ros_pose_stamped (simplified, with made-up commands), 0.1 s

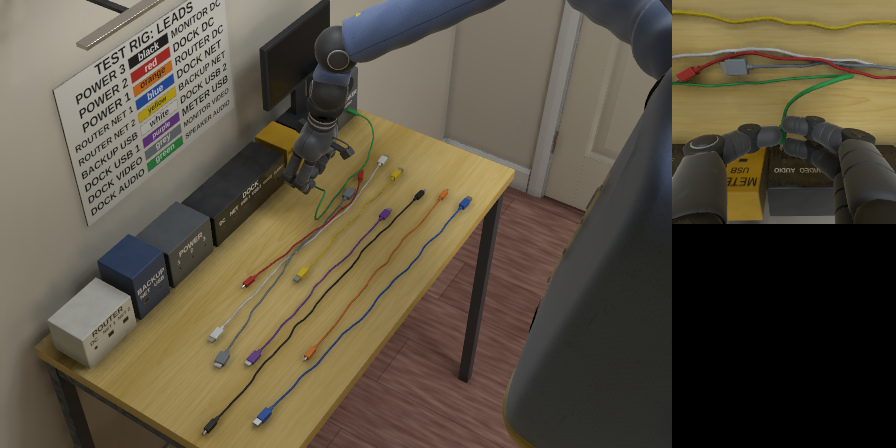R 856 -416 58, 21 2 -98, 4 100 3, 0, tips 0 -14 159, 15 7 160, -15 10 162. Base. Camera -13 810 1370, 39 -61 -69, -84 -55 0
pose: {position: {x: 0.8560, y: -0.4159, z: 0.0577}, orientation: {x: 0.020, y: 0.994, z: 0.011, w: 0.105}}
gripper: {position: 0.0003}
thumb: {thumb_x: 0.0000, thumb_y: -0.0143, thumb_z: 0.1590}
index: {index_x: 0.0152, index_y: 0.0065, index_z: 0.1602}
middle: {middle_x: -0.0152, middle_y: 0.0104, middle_z: 0.1617}
base: {forward: 0.0000, left: 0.0000, turn_left: 0.000}

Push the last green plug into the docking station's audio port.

pose: {position: {x: 0.8725, y: -0.4132, z: 0.0483}, orientation: {x: -0.010, y: 0.994, z: 0.014, w: 0.110}}
gripper: {position: 0.0000}
thumb: {thumb_x: 0.0000, thumb_y: -0.0073, thumb_z: 0.1550}
index: {index_x: 0.0152, index_y: 0.0019, index_z: 0.1576}
middle: {middle_x: -0.0152, middle_y: 0.0031, middle_z: 0.1573}
